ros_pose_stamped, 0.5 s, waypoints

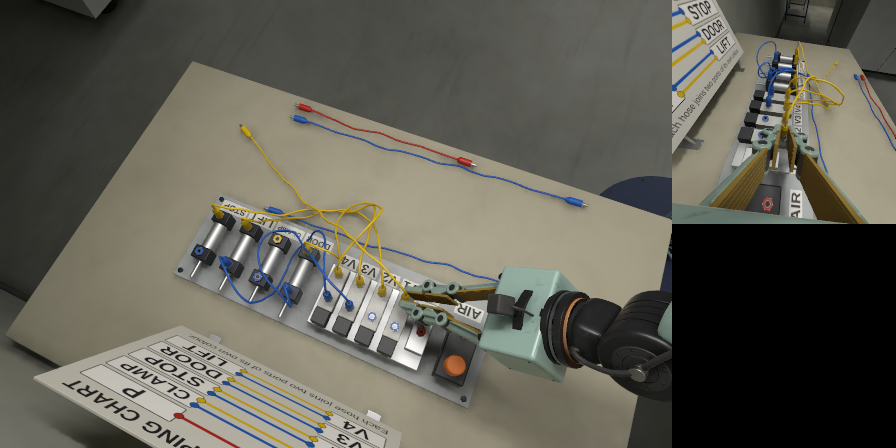R 644 638 97, 71 1 -71, 1 -100 0, 12. Camera 647 814 839, 22 -31 -92, -90 -42 -8
pose: {position: {x: 0.6441, y: 0.6378, z: 0.0967}, orientation: {x: -0.924, y: -0.006, z: -0.382, w: 0.001}}
gripper: {position: 0.0123}

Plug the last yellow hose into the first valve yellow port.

pose: {position: {x: 0.6441, y: 0.6376, z: 0.0787}, orientation: {x: -0.924, y: -0.007, z: -0.383, w: 0.002}}
gripper: {position: 0.0000}
